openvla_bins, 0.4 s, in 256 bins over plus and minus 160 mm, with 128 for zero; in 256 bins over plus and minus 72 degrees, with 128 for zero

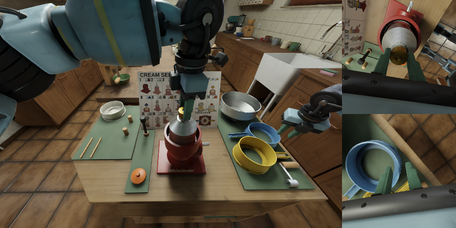R 502 85 500, 10 63 77, 86 33 -38, 28. L 42 -11 337, -1 74 67, 16 66 -73, 35. Base. Head 0 42. Camera 1287, 0 -74 -67

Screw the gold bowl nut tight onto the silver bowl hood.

128 128 128 128 128 128 66 129 128 128 127 188 181 1 128 128 128 128 128
